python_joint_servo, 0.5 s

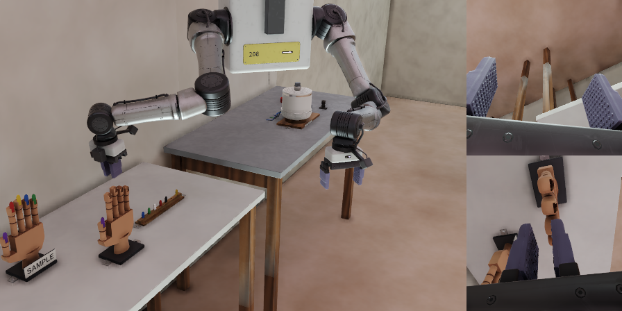R joints 70 3 100 92 -76 -89 127, 355 -585 1061, -10 12 -99, 70 71 1, 18. L joints 48 9 -51 74 41 -101 45, 576 53 1051, 0 0 -100, 0 -100 0, 94. Torso joints 562. Camera 1875 -636 1719, -89 25 -38, 27 96 0
right.servo_j([1.213, 0.049, 1.737, 1.605, -1.325, -1.549, 2.221])
right.gripper.move(0.018)
left.servo_j([0.839, 0.149, -0.882, 1.284, 0.707, -1.766, 0.780])
left.gripper.move(0.094)
torso.move(0.562)

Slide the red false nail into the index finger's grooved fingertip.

right.servo_j([1.091, -0.060, 1.867, 1.846, -1.245, -1.539, 2.038])
